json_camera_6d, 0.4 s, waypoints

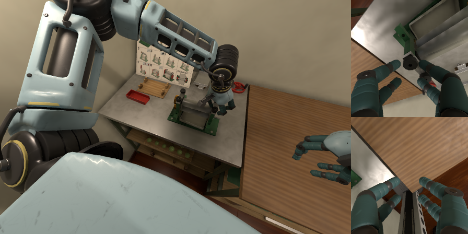R 385 125 333, 0 56 83, 52 71 -48, 32, tips 19 -24 131, 19 24 131, -19 24 131, -19 -25 131. L 180 -45 489, 27 39 88, -51 -72 48, 30, tips 19 24 131, 19 -23 131, -19 -23 131, -19 23 131. Base. Head 29 56. Camera 561, 0 -56 -83
{"right": {"position": [0.385, 0.125, 0.333], "rotation": [0.857, -0.431, 0.283, 0.515, 0.712, -0.477], "gripper": 0.032, "thumb": [0.019, -0.024, 0.131], "index": [0.019, 0.024, 0.131], "middle": [-0.019, 0.024, 0.131], "ring": [-0.019, -0.025, 0.131]}, "left": {"position": [0.180, -0.045, 0.489], "rotation": [-0.817, 0.577, -0.006, -0.509, -0.716, 0.478], "gripper": 0.030, "thumb": [0.019, 0.024, 0.131], "index": [0.019, -0.023, 0.131], "middle": [-0.019, -0.023, 0.131], "ring": [-0.019, 0.023, 0.131]}, "base": [0.000, 0.000, 0.000], "head": [0.498, 0.979]}

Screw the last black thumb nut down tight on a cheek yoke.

{"right": {"position": [0.385, 0.125, 0.333], "rotation": [0.857, -0.431, 0.283, 0.515, 0.712, -0.477], "gripper": 0.032, "thumb": [0.019, -0.025, 0.131], "index": [0.019, 0.024, 0.131], "middle": [-0.019, 0.025, 0.131], "ring": [-0.019, -0.025, 0.131]}, "left": {"position": [0.176, -0.049, 0.494], "rotation": [-0.510, 0.843, -0.173, -0.842, -0.448, 0.300], "gripper": 0.030, "thumb": [0.019, 0.023, 0.131], "index": [0.019, -0.023, 0.131], "middle": [-0.019, -0.022, 0.131], "ring": [-0.019, 0.023, 0.131]}, "base": [0.000, 0.000, 0.000], "head": [0.497, 0.979]}
